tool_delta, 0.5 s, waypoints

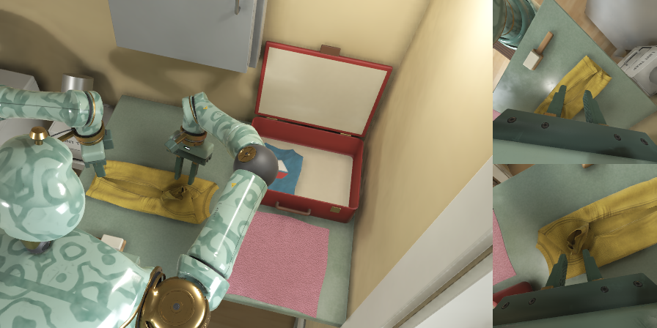R -84 1049 688, -15 91 -38, -92 1 40, 30. L -286 952 648, 0 100 -1, -27 0 96, 33. Base. Camera 1114, 7 81 58, 100 -8 0

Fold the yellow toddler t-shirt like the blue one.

R535476434497475511503 L500500500
